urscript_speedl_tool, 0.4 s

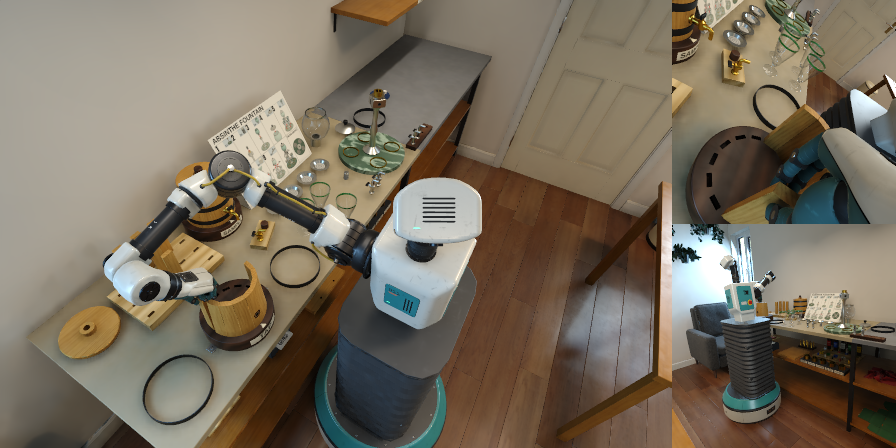R -324 854 517, -2 100 0, 67 1 74, 9, tips 16 35 124, 22 59 126, 4 59 125, -10 40 66, -22 39 60. Base. Camera 1857, 2 74 68, 100 -3 0

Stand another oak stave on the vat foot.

speedl(in_tool([-0.002, 0.007, 0.019, 0.06, 0.02, 0.00]), a=5)
rq_move(255)
set_thumb([0.000, 0.000, 0.000])
set_index([0.000, 0.000, 0.000])
set_middle([0.000, 0.000, 0.000])
set_ring([0.000, 0.000, 0.000])
set_little([0.000, 0.000, 0.000])
set_base([0.000, 0.000, 0.000])
